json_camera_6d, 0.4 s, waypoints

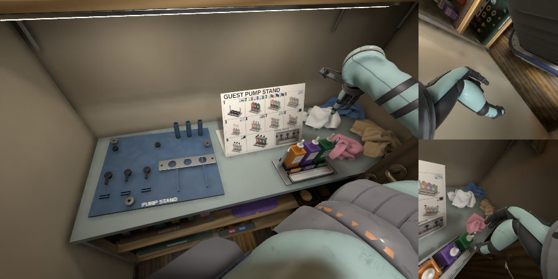R 447 -106 572, 0 64 77, 88 -37 31, 47, tips 13 10 104, 20 69 106, 5 69 105. L -302 758 481, 4 96 27, 42 23 -88, 39, tips 13 -4 104, 12 -75 105, 6 -36 62. Base. Head -31 46. Camera 1483, 2 -67 -74
{"right": {"position": [0.447, -0.106, 0.572], "rotation": [-0.481, -0.672, 0.563, 0.877, -0.369, 0.309], "gripper": 0.047, "thumb": [0.013, 0.010, 0.104], "index": [0.020, 0.069, 0.106], "middle": [0.005, 0.069, 0.105]}, "left": {"position": [-0.302, 0.758, 0.481], "rotation": [0.908, -0.145, 0.393, 0.418, 0.229, -0.879], "gripper": 0.039, "thumb": [0.013, -0.004, 0.104], "index": [0.012, -0.075, 0.105], "middle": [0.006, -0.036, 0.062]}, "base": [0.000, 0.000, 0.000], "head": [-0.548, 0.803]}

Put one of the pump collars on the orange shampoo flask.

{"right": {"position": [0.361, -0.101, 0.564], "rotation": [-0.777, -0.484, 0.403, 0.629, -0.580, 0.517], "gripper": 0.047, "thumb": [0.013, 0.010, 0.104], "index": [0.020, 0.070, 0.106], "middle": [0.005, 0.069, 0.105]}, "left": {"position": [-0.302, 0.758, 0.481], "rotation": [0.908, -0.146, 0.393, 0.417, 0.228, -0.880], "gripper": 0.039, "thumb": [0.013, -0.004, 0.104], "index": [0.012, -0.075, 0.105], "middle": [0.006, -0.036, 0.062]}, "base": [0.000, 0.000, 0.000], "head": [-0.547, 0.803]}
